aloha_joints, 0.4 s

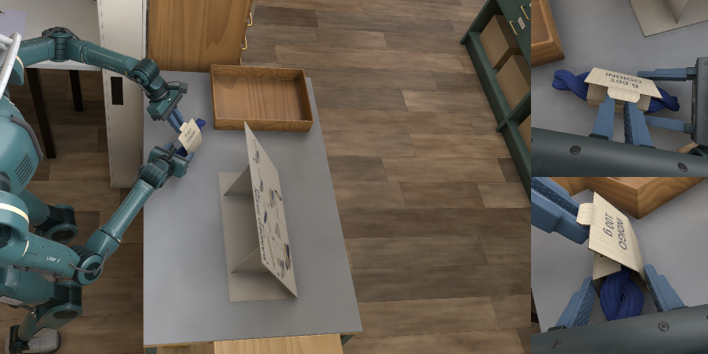R joints 32 1 -47 80 -147 42 -10, 540 139 29, 51 70 -50, 81 -58 1, 60. L joints 43 46 -44 104 -121 69 3, 544 190 87, 46 -35 -81, -61 -79 -1, 13. Torso joints 371. Base. Camera 291 -816 1448, 29 48 -83, 95 -24 19
[0.756, 0.804, -0.769, 1.807, -2.108, 1.198, 0.058, 0.12, 0.563, 0.019, -0.827, 1.401, -2.570, 0.737, -0.181, 0.55, 0.371, 0.000, 0.000, 0.000]

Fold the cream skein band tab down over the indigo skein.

[0.563, 0.931, -0.677, 1.921, -2.108, 0.913, 0.037, 0.12, 0.562, 0.020, -0.827, 1.402, -2.569, 0.736, -0.182, 0.48, 0.371, 0.000, 0.000, 0.000]
